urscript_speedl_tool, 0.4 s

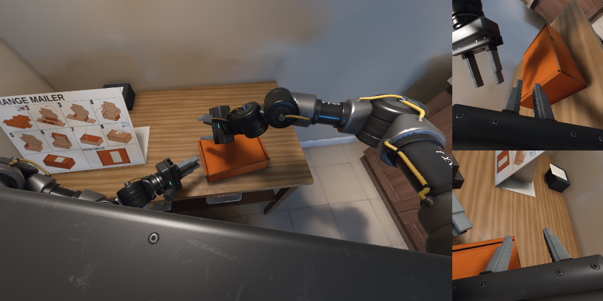R -80 511 380, -70 62 34, -15 -60 79, 54. L -107 570 277, 76 20 62, 4 94 -34, 19. Base. Head 8 60. Camera 1481, 0 87 50, 100 0 0

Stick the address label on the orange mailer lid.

speedl(in_tool([0.072, 0.138, 0.178, -0.55, 0.38, -0.53]), a=5) # right
rq_move(172) # right
speedl(in_tool([0.000, 0.000, 0.000, 0.00, 0.00, 0.00]), a=5) # left
rq_move(210) # left
set_base([0.000, 0.000, 0.000])
set_head([0.00, 0.00])
